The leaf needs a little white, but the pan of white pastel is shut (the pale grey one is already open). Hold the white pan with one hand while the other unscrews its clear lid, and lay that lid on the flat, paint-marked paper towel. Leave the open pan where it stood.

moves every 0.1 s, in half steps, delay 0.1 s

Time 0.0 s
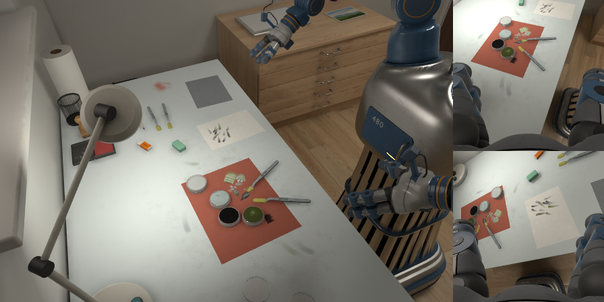C544 R522632494430561462487541590115t500428616i515570617m485570617e590529524 L567636360437550560569499573115t500572616i515429617m485429617e638544348

hold
R496504491503500501500t500505500i500494500m500494500
R486512476505502502500t500511500i500488500m500488500
R474522457508502503500t500511500i500489500m500489500
R465532442511502504500t500510499i500490499m500490499
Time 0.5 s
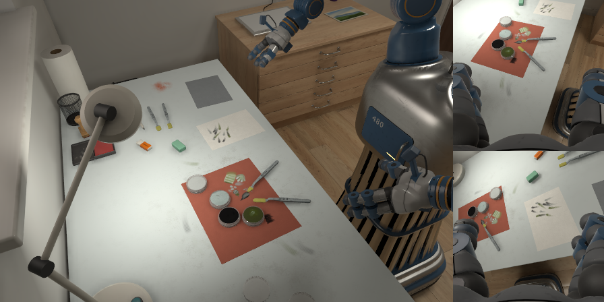C544 R519635489429561465487538592101t500437617i515561618m485561618e584531521 L567636360437550560568499573115t500572616i515429617m485429617e638544348

R460538433514504506500t500510499i500490499m500490499
R457540425517504507500t500502500i500499500m500499500
R452542421517504507500t500512501i500491501m500491501
R452542421516506505500t500504500i500496500m500496500
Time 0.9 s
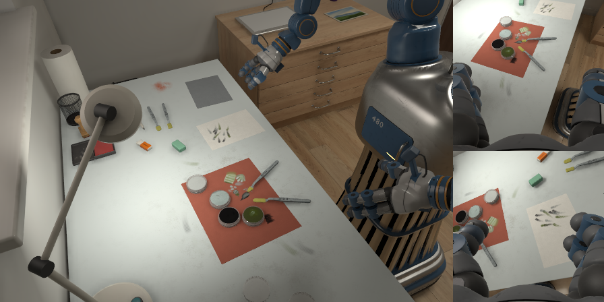C544 R509644473425561474488526596087t500445616i515554618m485554618e569539507 L567636360437550560568499573115t500572616i515429617m485429617e638544348

R454542420516506505500t500506500i500495500m500495500
R454542420515506508500t500515498i500487499m500487499
R452544421515504508500t500502500i500498500m500498500e468550393
R452544421516504505500t500497500i500502500m500502500
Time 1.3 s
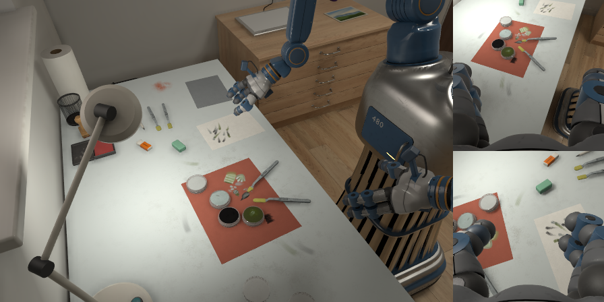C544 R498654455422560484490514599066t500456616i515545618m485545618e560549485 L567636360437550560568499573115t500572616i515429617m485429617e638544348

R454542420516504505500
R454542420517506507500
R453542423517506507500
R452542421514504506500
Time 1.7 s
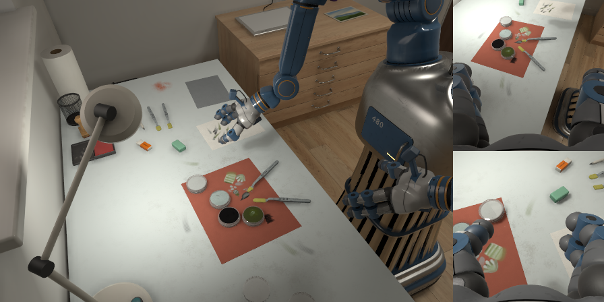C544 R488663438419558494494501600077t500449616i515549618m485549618e558562462 L567636360437550560568499573115t500572616i515429617m485429617e638544348

R451542424514504506500
R454540425514504506500
R460534433514504506500
R466530443512504505500
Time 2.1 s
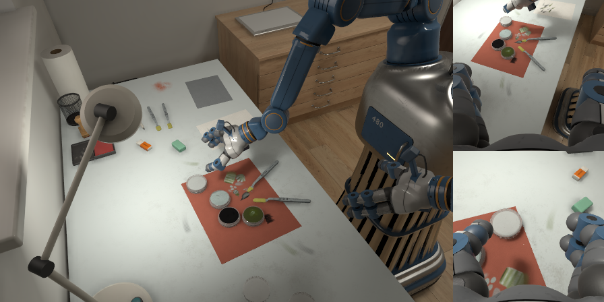C544 R478672421416554503497489599078t500449616i515550618m485550618e561580446 L567636359437550560568499573115t500572616i515429617m485429617e638544348

R472524456509502505500
R480518468506502504500
R489510481
hold
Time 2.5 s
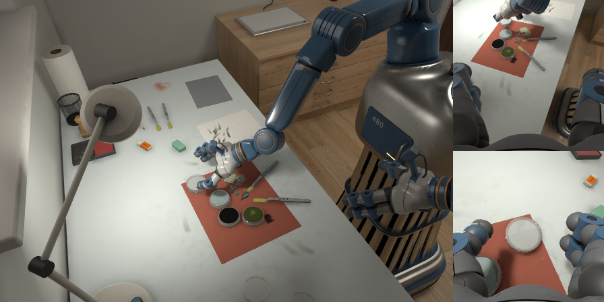C544 R473677413415552507499484599078t500449616i515550618m485550618e562592442 L567636360437550560568499573115t500572616i515429617m485429617e638544348

R498500501
hold
hold
R494506501
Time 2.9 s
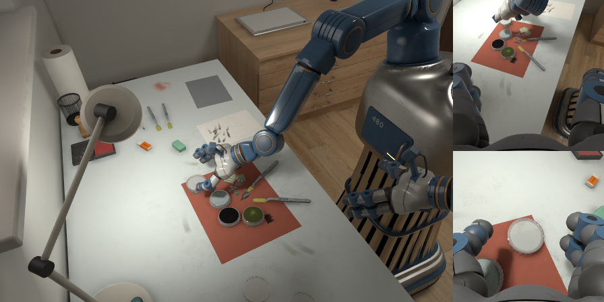C544 R473677413415552507499484599078t500449616i515550618m485550618e562593442 L567636360437550560569499573115t500572616i515429617m485429617e638544348

R484518503
R481528507
R480532505
R484532503
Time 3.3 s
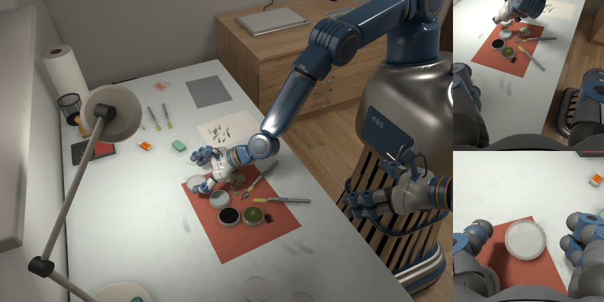C544 R469682414415552507499484599078t500449616i515550618m485550618e561601444 L567636360437550560568499573115t500572616i515429617m485429617e638544348

R490530503
R495526503
R498522501
R501518502
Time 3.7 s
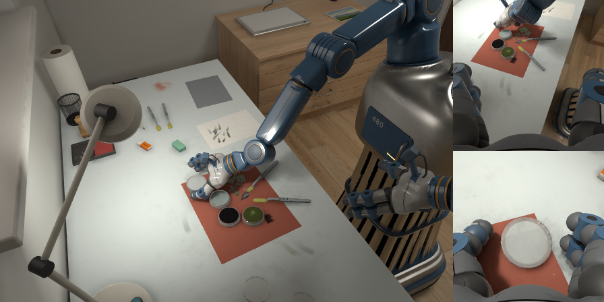C544 R467689415415552507499484599078t500449616i515550618m485550618e561610445 L567636360437550560568499573115t500572616i515429617m485429617e638544348

R502512499
R502508499
hold
hold
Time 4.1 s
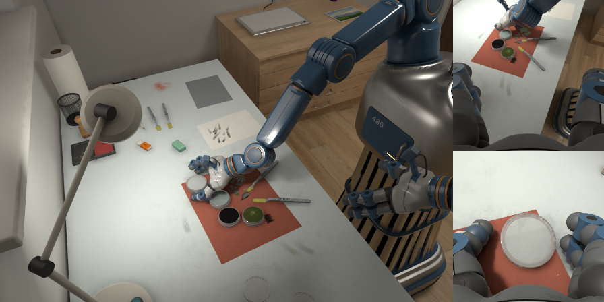C544 R467690415415552507499485599078t500450616i515550618m485550618e562612445 L567636360437550560568499573115t500572616i515429617m485429617e638544348

R500500500t500502500i500498500m500498500
R500498500t500508500i500492500m500492500
R503498501t500511500i500489500m500489500
Rt500511500i500489500m500489500
Ri500492500m500492500
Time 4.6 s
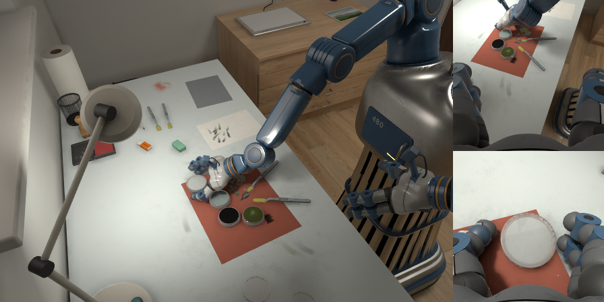C544 R468690415415552507499485599064t500457616i515543618m485543618e561611445 L567636360437550560569499573115t500572616i515429617m485429617e638544348

Rt500507498i500495499m500494499
Rt500516495i500489497m501487497
Rt500524490i500483494m501479493
Rm501478493
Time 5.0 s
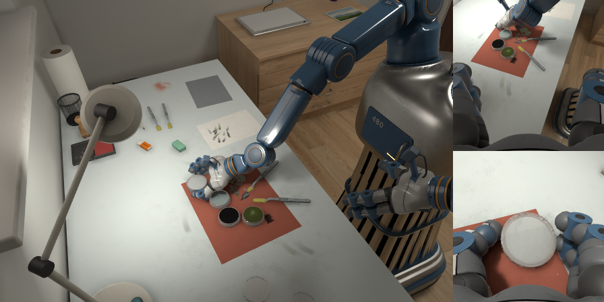C544 R468690415415552507499484599053t500463615i515534616m484542618e561611445 L567636360437550560569499573115t500572616i515429617m485429617e638544348

Rt500520492i500488496m502473492
Rt500515495i500495499
Rt500513497i500499501m505474494
Rt500511497i500502502m505476495
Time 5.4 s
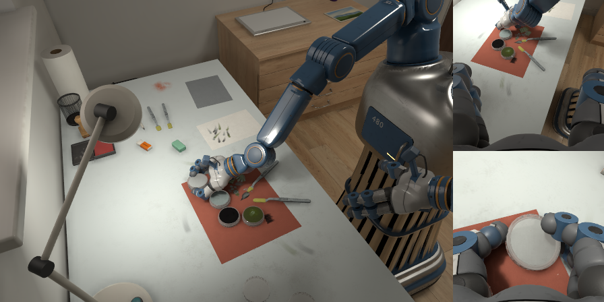C544 R468690415415552507499484599043t500467614i515521612m482545618e561611445 L567636360437550560568499573115t500572616i515429617m485429617e638544348

Rt500511497m505477495
Rt500510497i500503501m504478495 Li500501500m500501500
R500488500t500509498i500503501m504479496 L497496504504500503500t500495500i500506500m500506500
R500472500t500508498i500503501 L490492507508500507500t500488500i500512500m500512500
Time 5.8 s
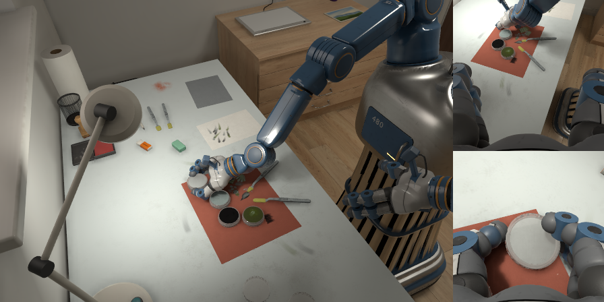C544 R468690415415552507499484599045t500467615i515523614m483545618e561610445 L567636360437549560569499573115t500572616i515430617m485430617e638545348

R504454498500498500500m504477495 L481490511513502514500t500488500i500511500m500511500
R510440497497498499500 L475486517518502518500t500489499i500511499m500511499
R521426492489494496500m503478495 L470484521520502519500t500490499i500511499m500511499
R536418487483488493500i500501500m503479495 L469482522523502520500t500494500i500502500m500502500
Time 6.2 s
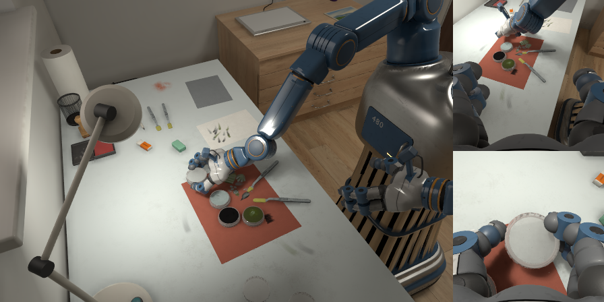C544 R469681414415552506497485599047t500465615i515525615m484544618e560599444 L563634362434538565569498572095t500560616i515442618m485442618e637548345

R551416482478484491500 L467482523524502522500t500492501i500506501m500506501
R561420479473482491500 L466482521523502524500t500498500i500503500m500503500
R562422476471482490500 L466482521525502523500t500497500i500503500m500503500
R562420476470482488500 L465482524524502522500t500487499i500511500m500511500
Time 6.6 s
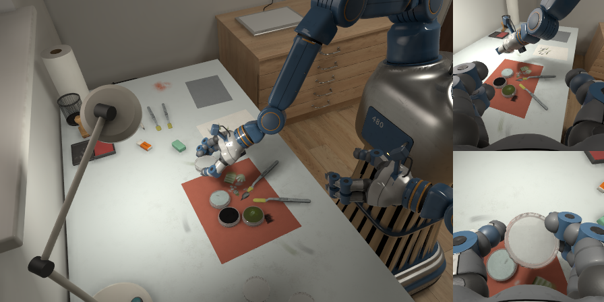C544 R479663410418556487486502599047t500465615i515526615m484544618e561573449 L555630367431515571571497570081t500552616i515448618m485448618e634557341

R562420476470480488500 L465482524524504522500t500498500i500502500m500502500
R562420476471480490500 L467482523525502523500t500494500i500506500m500506500
R561420475471480490500 L467482523525502523500t500504500i500498500m500498500
R561420475471480490500 L466482521524502522500
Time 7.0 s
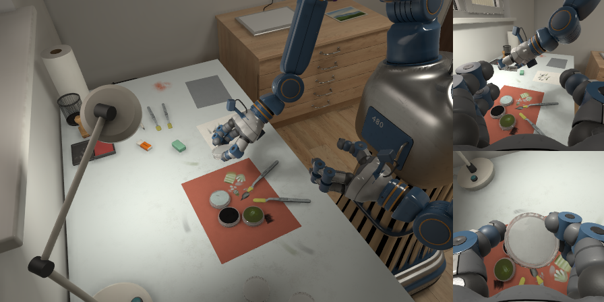C544 R494644405428557461472528592047t500465615i515526615m484544618e561552469 L546626372432487573573496568069t500546616i515454618m485454618e627572337

R561420475471480490500 L464482522524502522500
R561420475471480490500 L465482524524502522500
R559420475471480490500 L467484523522502523500
R559420475471480490500 L467484523521502521500
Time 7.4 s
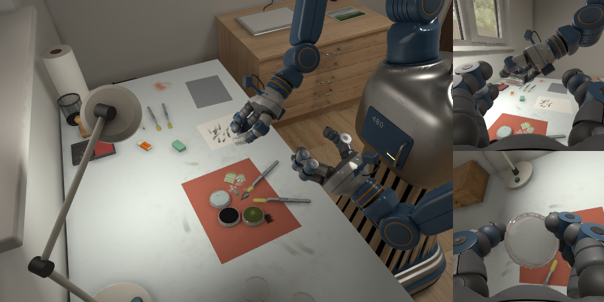C544 R508627399439551439462549579047t500465615i515526615m484544618e563544485 L539622377438463569576497565075t500549616i515452618m485452618e621584338

R556426477473480491500 L470484521520502519500
R548434481476482492500 L473486518520502517500
R539446485479486493500 L478488515516502514500
R530462488484490495500 L484490512512500510500
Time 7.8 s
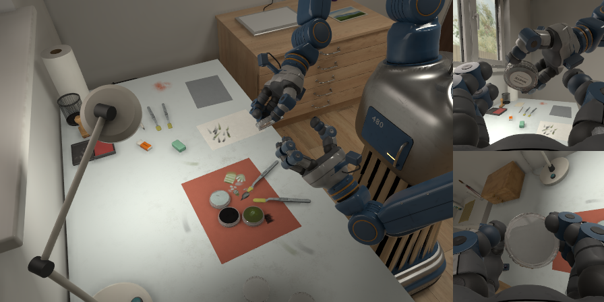C544 R519611395451541423456565562047t500465615i515526615m484544618e564543496 L532619381446445564577498564075t500549616i515452618m485452618e614595341

R516476492492494497500 L492494506507500505500
hold
R502496499m504479495
L500500500
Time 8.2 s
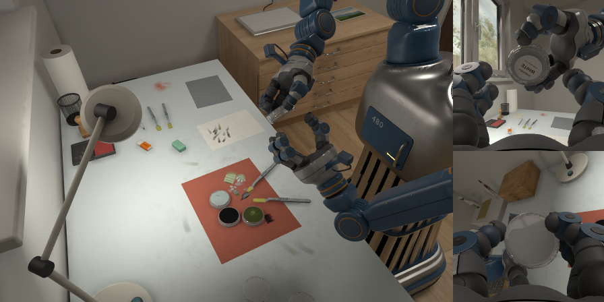C544 R522607393455538419456569557047t500465615i515526615m484544618e564543499 L530618383448440561577498563075t500549616i515452618m485452618e613597342

hold
hold
L495494509500502500500
L487484520501504497500
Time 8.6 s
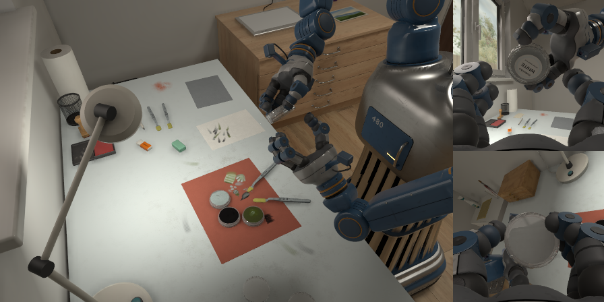C544 R522607393455538419456569557047t500465615i515526615m485544618e564543499 L530618383448440561577498563075t500549616i515452618m485452618e613597342

L484478526503506496500
L484480526503506496500
L486484520503504496500
L489486514501504497500
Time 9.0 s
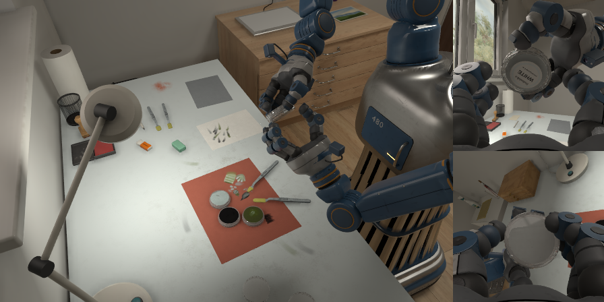C544 R522607393455538419456569557047t500465615i515526615m485544618e564543499 L526614388450440562580495560075t500549616i515452618m485452618e610595344

L494490510
hold
hold
hold
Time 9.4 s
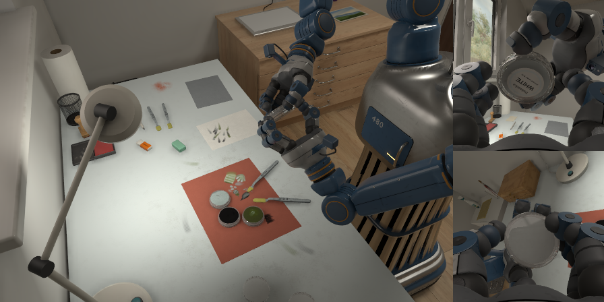C544 R522607393455538419456569557047t500465615i515526615m485544618e564543499 L525613389450441563581494559075t500549616i515452618m485452618e609594344

hold
Lt500497500i500503500m500503500
Lt500491500i500508500m500508500
Lt500488500i500511500m500511500
Lt500499500i500501500m500501500
Lt500492499i500507499m500507499
